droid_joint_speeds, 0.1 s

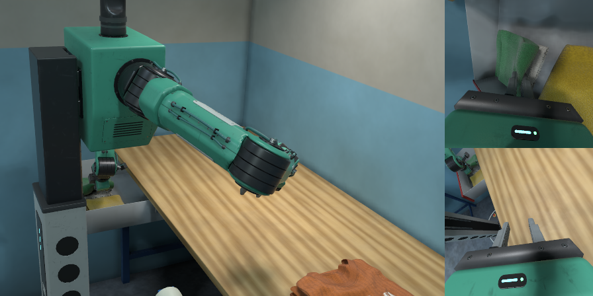R joints 59 79 -87 125 105 -46 -40, 395 -254 1007, -1 64 -77, 94 -26 -22, 42. L joints 30 61 -121 110 12 -90 98, 117 497 731, 0 72 -70, -1 -70 -72, 9. Torso joints 781. Base. Camera -367 -1408 1696, 46 81 -37, 88 -47 6

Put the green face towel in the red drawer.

[0.00, 0.00, 0.00, 0.00, 0.00, 0.00, 0.00, 0.62, -0.04, -0.07, 0.02, -0.08, 0.02, -0.01, 0.01, 0.96, 0.000, 0.000, 0.000, 0.00]
